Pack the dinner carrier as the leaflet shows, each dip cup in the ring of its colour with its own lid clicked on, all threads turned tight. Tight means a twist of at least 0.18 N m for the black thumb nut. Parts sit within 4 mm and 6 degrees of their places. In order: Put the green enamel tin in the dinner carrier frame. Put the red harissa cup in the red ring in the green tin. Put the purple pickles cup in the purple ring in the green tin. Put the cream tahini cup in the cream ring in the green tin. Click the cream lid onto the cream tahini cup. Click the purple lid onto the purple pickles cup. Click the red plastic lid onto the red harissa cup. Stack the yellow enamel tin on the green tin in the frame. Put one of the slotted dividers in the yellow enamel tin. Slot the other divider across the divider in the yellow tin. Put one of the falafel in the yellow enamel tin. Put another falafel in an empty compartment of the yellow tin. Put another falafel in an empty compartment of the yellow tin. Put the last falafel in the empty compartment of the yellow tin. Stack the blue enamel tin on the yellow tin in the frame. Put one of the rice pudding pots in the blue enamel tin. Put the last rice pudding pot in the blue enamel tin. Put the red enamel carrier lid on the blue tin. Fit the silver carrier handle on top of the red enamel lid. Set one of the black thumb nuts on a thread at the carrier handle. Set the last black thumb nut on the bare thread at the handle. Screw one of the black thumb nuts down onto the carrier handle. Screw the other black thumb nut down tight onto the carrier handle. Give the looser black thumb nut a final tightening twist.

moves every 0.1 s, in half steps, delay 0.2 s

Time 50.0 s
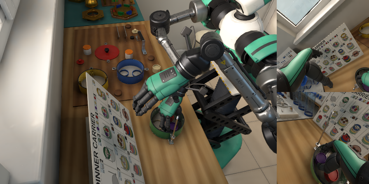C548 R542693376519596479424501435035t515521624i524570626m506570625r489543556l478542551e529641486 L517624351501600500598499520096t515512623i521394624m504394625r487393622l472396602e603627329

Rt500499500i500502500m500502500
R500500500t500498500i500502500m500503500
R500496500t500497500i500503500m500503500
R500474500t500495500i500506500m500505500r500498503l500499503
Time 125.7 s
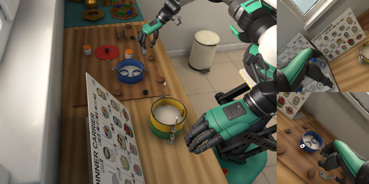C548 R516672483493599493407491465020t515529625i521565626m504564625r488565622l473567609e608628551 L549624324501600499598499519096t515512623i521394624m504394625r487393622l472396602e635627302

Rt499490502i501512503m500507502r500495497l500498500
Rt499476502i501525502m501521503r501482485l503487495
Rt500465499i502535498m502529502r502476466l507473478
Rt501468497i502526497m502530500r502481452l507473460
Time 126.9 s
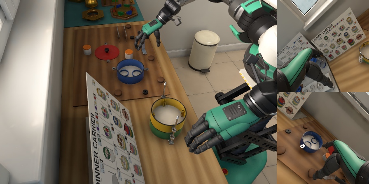C548 R516672483492599493407490465096t515488623i524603625m506606625r490540567l479539560e608628551 L549624324501600499598499519096t515512623i521394624m504394625r487393622l472396602e635627302

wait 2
R491500523t500506502i500499500m500498500
R483502547501502498500t500513502i500494500m500492500
R474504575501504498500t500517501i500490500m500488500
R468506591501504498500m500488500
R464506603500504497500t500510499i500491499m500488500
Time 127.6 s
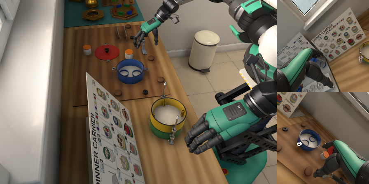C548 R514672489493600494407491465088t515496625i523598626m506602625r490540566l479539560e609628551 L549624324501600500598499519096t515512623i521394624m504394625r487393622l472396602e635627302

R464506603501506496500t499511500i500489500m500488500
R464504603t500514500i500489500m500488500
R462504602502504497500t500514500i500488500m500488500
R464506603501504498500t500510500i500488500m500488500
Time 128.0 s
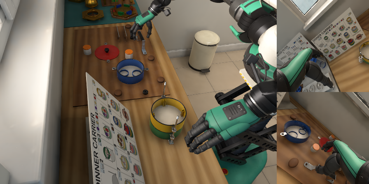C548 R506673509495600494405493469059t515511624i523585626m506586625r490540566l479539560e611629552 L549624324501600499598499519096t515512623i521394624m504394625r487393622l472396602e635627302

R462508602502506497500t500509500i500488500m500488500
R459508599502508497500t500508500i500488500m500488500e467492491
R453510594502510497500t500499500i500498500m500499500e455486484
R438514584504514495500t501507499i500495499m500496499r500500498l500500498e433484470
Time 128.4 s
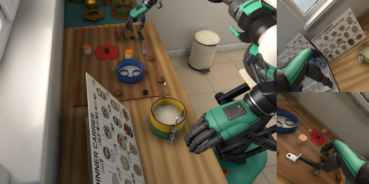C548 R499675530497600495404496472031t515525624i524570626m506571625r490540566l479539560e608629551 L549624324501600499598499519096t515512623i521394624m504394625r487393622l472396602e635627302

R430524568506516492500t500502500i500497500m500496500r500501500l500500499e410488456
R443534540505512494500m500495500r500500501
R469540519502508497500t500501500i500499500m500499500r500500501
R491530506t500510498i499495499m500496499r500500498l501500499
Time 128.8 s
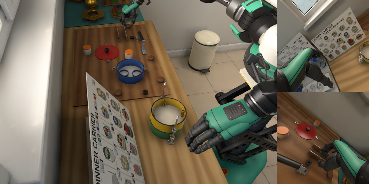C548 R489677544500600497402500479021t516529624i524565625m506566625r490540565l478539559e595626545 L550624324501600499598500519096t515512623i521394624m504394625r487393622l472396602e636626302

Rt500501500i500498500m500499500r500500499l500500501
R501500498502500501500t500506498i500496499m500496499r500500498l500500499
Rt500496501i501502500m500501500r500500501l500500501
Rm500501501
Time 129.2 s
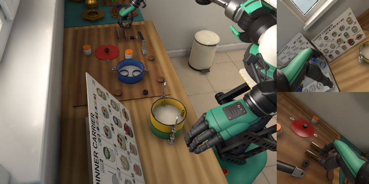C548 R485683547502600498402501482013t515534623i523561625m506562625r490540565l479539559e590627542 L550624324501600499598499519096t515512623i521394624m504394625r487393622l472396602e635627302

R500500500i500503501m500502501
hold
hold
R495512504499500502500t500499500
R491526506
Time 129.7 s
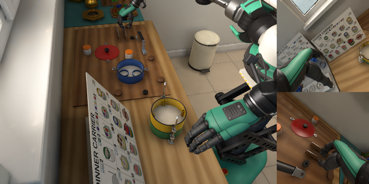C548 R484683546502600498402501482017t515531624i524563625m506563625r490540566l479539559e590627542 L549624324501600499598499519096t515512623i521394624m504394625r487393622l472396602e635627302

R491536506500500503500
R495536504
R500530500
R500522500
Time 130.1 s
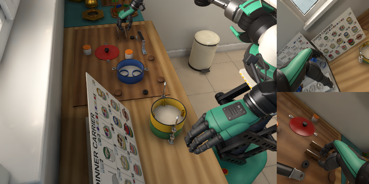C548 R483688547500600498402500482018t515530624i524563626m506563625r490540566l479539559e588628540 L549624324501600499598499519096t515512623i521394624m504394625r487393622l472396602e635627302

R501512498
R500504500
hold
hold
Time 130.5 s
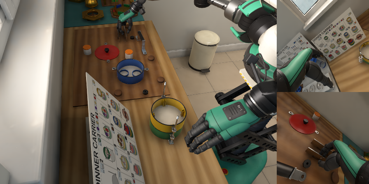C548 R483692547500600498402500482018t515530624i523563626m506563625r490540566l479539559e588630540 L549624324501600499598499519096t515512623i521394624m504394625r487393622l472396602e635627302

hold
Rt500504500i500494500m500495500
hold
Rt500504500i500494500m500495500
Rt500504500i500494500m500495500
Ri500494500m500495500
